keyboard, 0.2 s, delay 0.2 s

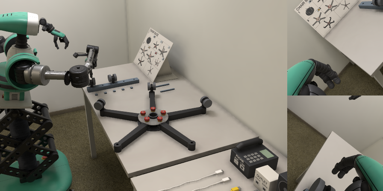R -372 833 1928, 0 100 1, -34 -1 94, 66, tips 15 6 124, 24 87 125, 6 88 125, -10 40 66, -22 39 60. L -627 771 2288, 0 100 1, -99 0 -12, 38, tips 15 -20 124, 24 -74 126, 6 -73 126, -10 -40 66, -22 -39 60. Base. Camera 954, -1 46 89, 100 3 0

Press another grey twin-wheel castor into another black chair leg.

R> w1 x1 L> x1
